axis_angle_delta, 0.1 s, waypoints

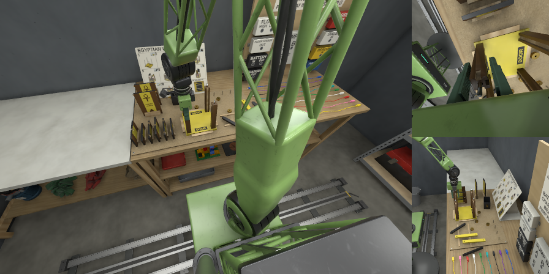R 488 150 129, 0 0 -100, 100 0 0, 36. Camera 11 176 599, 57 -15 -81, -25 -97 0

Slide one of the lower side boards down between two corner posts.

position: 0.0 0.0 1.5; rotation: 0.59 -0.76 -0.28 0.2
